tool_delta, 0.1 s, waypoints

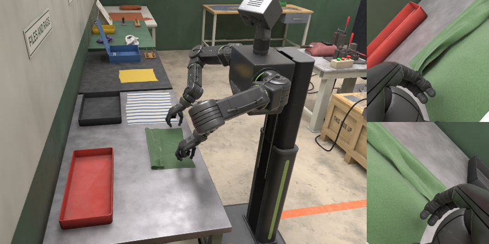R -23 785 1374, 0 100 0, -99 0 -17, 32, tips 12 17 104, 20 62 105, 5 61 105, -8 34 56, -18 34 49. L 32 785 1087, 0 100 1, 99 0 17, 33, tips 13 -17 104, 20 -62 105, 5 -62 105, -8 -34 56, -18 -33 50. Base. Camera 822, 1 49 87, 100 -3 0

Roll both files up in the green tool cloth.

R500496504500500500499t500501500i500501500m500500500l500499501 L500505503500500500499t500500500i500500500m501501500r500500500l500500500 B500501501
